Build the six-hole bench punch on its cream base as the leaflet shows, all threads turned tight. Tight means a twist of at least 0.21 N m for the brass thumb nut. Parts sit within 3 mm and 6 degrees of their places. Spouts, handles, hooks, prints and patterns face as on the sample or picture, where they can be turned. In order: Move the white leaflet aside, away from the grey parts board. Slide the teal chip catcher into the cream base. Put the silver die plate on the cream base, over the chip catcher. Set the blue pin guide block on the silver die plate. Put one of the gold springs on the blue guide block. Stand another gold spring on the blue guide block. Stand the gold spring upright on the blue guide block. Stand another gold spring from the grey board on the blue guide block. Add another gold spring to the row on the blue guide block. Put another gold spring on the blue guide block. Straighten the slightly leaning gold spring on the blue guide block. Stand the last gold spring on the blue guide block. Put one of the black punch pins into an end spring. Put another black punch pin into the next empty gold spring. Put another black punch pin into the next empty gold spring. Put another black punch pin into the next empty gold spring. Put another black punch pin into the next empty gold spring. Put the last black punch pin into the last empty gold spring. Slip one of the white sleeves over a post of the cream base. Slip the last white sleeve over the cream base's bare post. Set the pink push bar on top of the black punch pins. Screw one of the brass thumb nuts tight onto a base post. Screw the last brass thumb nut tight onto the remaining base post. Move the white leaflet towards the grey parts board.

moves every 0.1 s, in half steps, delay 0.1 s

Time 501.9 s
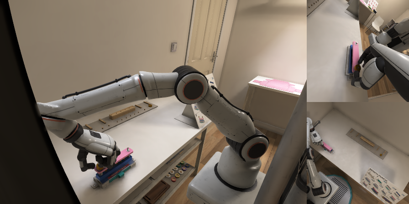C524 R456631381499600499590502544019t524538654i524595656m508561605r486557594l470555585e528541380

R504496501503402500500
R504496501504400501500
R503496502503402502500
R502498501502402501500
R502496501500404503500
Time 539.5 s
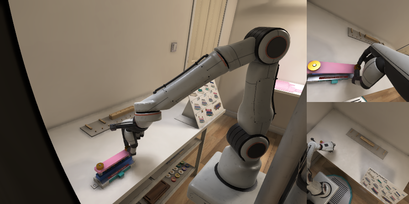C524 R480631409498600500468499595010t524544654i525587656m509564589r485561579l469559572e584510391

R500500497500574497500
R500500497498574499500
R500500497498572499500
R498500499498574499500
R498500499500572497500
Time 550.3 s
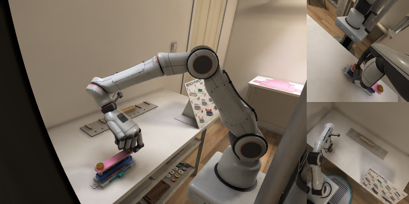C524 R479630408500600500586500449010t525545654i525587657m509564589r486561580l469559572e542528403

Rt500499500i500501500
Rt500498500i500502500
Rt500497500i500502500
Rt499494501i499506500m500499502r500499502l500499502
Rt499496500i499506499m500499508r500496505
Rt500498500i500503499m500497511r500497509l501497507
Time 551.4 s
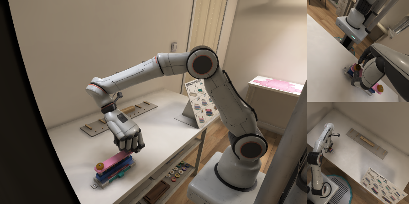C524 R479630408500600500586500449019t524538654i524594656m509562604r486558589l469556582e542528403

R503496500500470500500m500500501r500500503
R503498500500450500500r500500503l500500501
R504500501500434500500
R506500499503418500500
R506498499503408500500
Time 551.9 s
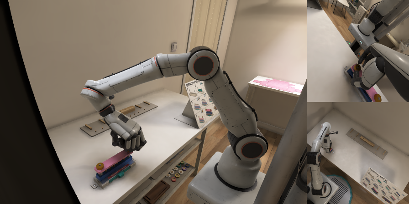C524 R479630408499600499598501483019t524539654i524594656m509562605r486557593l470556585e541528399

R504496498503404500500
R503498500503402500500
R504498501503404500500
R503496502503404500500
R503496502502404501500
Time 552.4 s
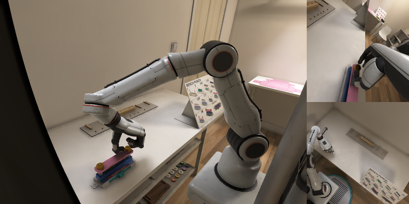C524 R479630408499600500581501558019t524538654i524594656m509562605r486557594l469556585e551521389

R503498500502404501500
R503498500502404501500
R503496502502406501500
R503496502502404501500
R502498501500404503500
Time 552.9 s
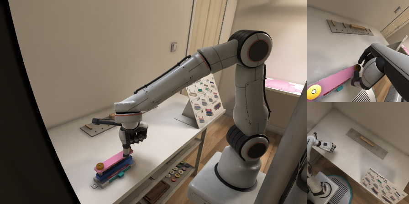C524 R479630409500600500496500600019t524539654i524594656m509562605r486557594l469556585e573512389

R503498500500416503500
R503496502500426503500
R502496501499444504500
R502496501499460504500
R502498501499480502500
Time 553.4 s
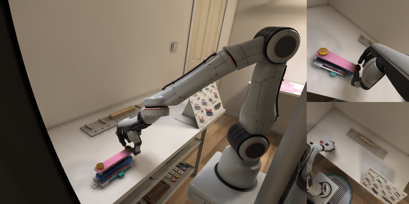C524 R479630409500600501432500573019t524539654i524594656m509562605r486558594l469556585e593509392

hold
R502498501499500502500
hold
Rt500503500i500498500
Rt500505500i500496500
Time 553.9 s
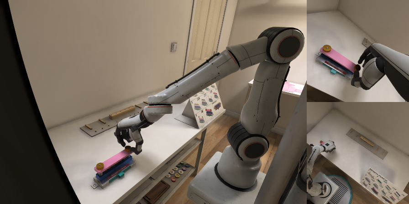C524 R479630409499600500423499563019t524539654i524594656m509562605r486558594l469556585e595509392

Ri500495500
Ri501495500
Ri501495500
Rt500501500i501495500
Rt500502501i499500500
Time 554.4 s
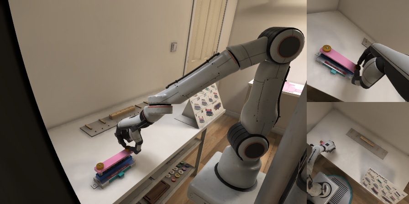C524 R479630409499600500423499564011t524543654i525590656m509562605r486558594l469556585e595509392

Rt500500499i500498499
Rt501504498i501494497m500500497r500500497l501500497
Rt501508496i502490495m500500495r500500496l501501496
R502500501500502500500t501509497i502489495r500500496
R503500500500514500500t501510497i502489496m500500495r500500496l501501496
R503500500500530500500m500500496r500500496
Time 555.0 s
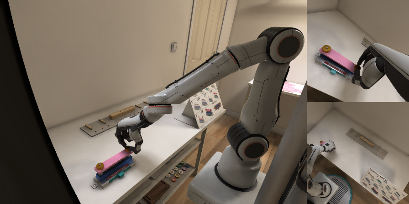C524 R479630409499600500424499565009t525544654i525587656m509562600r486557590l470556581e595509392

R503500500500548500500m500500496r500501496l501501497
R503502500500562500500m500500496r500501496l500501497
R503502500500568500500m500500496r500501496l500501497
R503502500500570500500m500500496r499501496l500501497
R503502500500574497500m500500496r499501496l500501497
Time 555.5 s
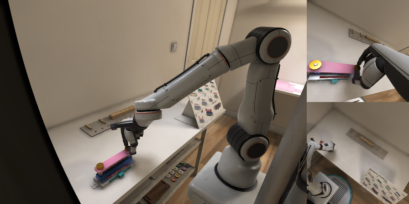C524 R479630409498600500466499594009t524545654i526587656m509562593r486558583l470558576e585510391

R503502500500576497500
R501502498500574497500m500502498r500502498l500501498
R501502498498574499500
R501502498498574499500
R501502498498574499500
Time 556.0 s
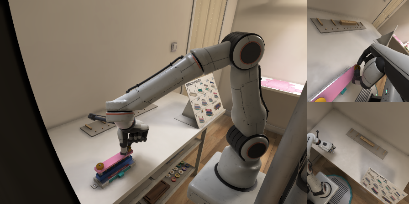C524 R479630409498600500534500594010t524544654i526586656m509564590r486560580l469560572e565515388

R501502498498572499500
R501502498498574499500
R501502498498574499500
R500502500498574499500
R500502500498574499500
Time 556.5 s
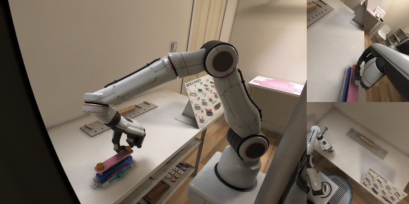C524 R479630409499600501582500557010t524544654i526587656m509564590r486560580l469560572e549522390

R500502500497574500500
R500502500497572500500
R500502500499574502500
R500502500499572502500
R500502500497568500500
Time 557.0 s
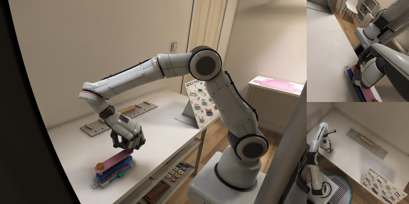C524 R479630408499600501599501485010t524544654i526587656m509564590r486560580l469560572e542528397

R500502500497556500500
R502502501497540500500
R502502501499522502500
Rt503511496i501490496m500500499r499501499
hold
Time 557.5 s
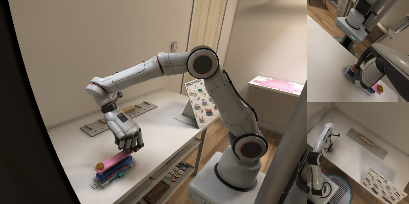C524 R479630408500600501586500449010t524544654i526587656m509564590r486560580l469560572e542528402

hold
Rt501506498i501495498
Rt499500500i501500500m500500501r501500500
Rt499499500i500501500
Rt499498500i500502500
Rt500497500i500502500
R502500501t500497500i500503500r499500500
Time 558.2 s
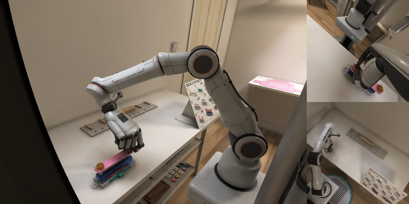C524 R479630408500600500586501449011t525544654i526588656m509564590r486561579l469560572e542528403

Rt500495500i499506500m500499506r499498505l501498505
Rt500497500m500499508l500498504
Rm500500508r500496506l501497508
Rm500500508r500498507l500500505
Rm500499507r500499506l500501504
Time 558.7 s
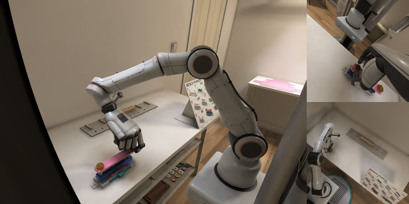C524 R479630408500600500586501449019t524538654i525595657m509563597r486558585l469557577e542528403

Ri500499500m500499506r500501505l500500502
R503498500500492500500m500499503r500500503l500499502
R503498500500478500500r500500503
R503498500500458500500l501499502
R503498500500440500500
